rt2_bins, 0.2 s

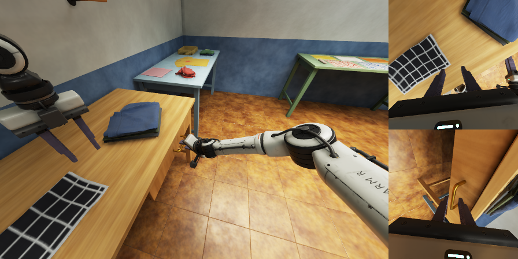R 649 57 724, 63 47 -62, 19 68 71, 32. L 401 330 978, 0 0 -100, 77 -64 0, 51. Base. Head 0 42. Camera 154 0 1287, 74 0 -67, 0 -100 0

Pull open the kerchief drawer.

0 131 130 125 128 128 128 192 128 128 128 128 128 128 154 128 128 128 128 128
